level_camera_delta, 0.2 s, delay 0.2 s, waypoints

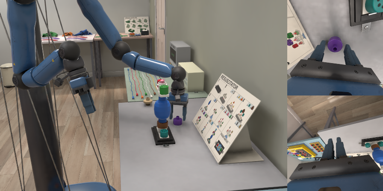R -205 391 985, 28 94 -18, 8 17 98, 12. L 154 586 1343, 0 100 0, -95 0 30, 57. Base. Camera 623, -1 33 94, 100 3 0

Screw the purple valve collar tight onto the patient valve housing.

R500500500 L500514500500501500500 B500500500
